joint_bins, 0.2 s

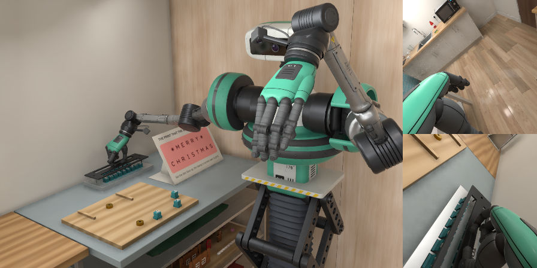R joints -42 51 79 40 90 -77 -93, 27 -806 50, 1 -13 -99, 100 0 1, 15, tips 17 26 107, 18 66 108, 6 45 63, -10 43 56, -22 42 51. L joints 91 30 -31 77 46 -113 21, 562 248 494, 0 0 -100, -100 0 0, 96, tips 15 12 123, 21 -106 124, 4 -106 125, -13 -107 122, -28 -104 102. Torso joints 343. Base. Camera 1192 578 728, -75 -59 -29, -61 79 -3

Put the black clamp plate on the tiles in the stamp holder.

128 129 128 127 128 128 128 0 128 128 128 128 128 128 128 128 128 128 128 128 128 128 128 128 128 128 128 128 128 128 255 128 128 128 128 128 128 128 128 128 128 128 128 128 128 128 128 128 128 128
